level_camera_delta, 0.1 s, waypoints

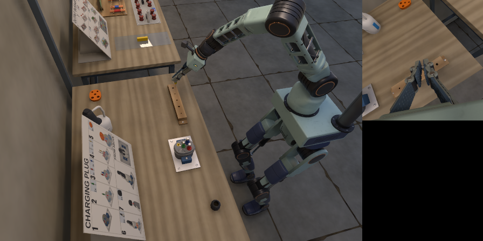R 11 847 917, -57 82 5, 9 0 100, 7. Base. Camera 999, 3 79 61, 100 -4 0

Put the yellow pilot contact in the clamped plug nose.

R501469462500499500493 B500500501
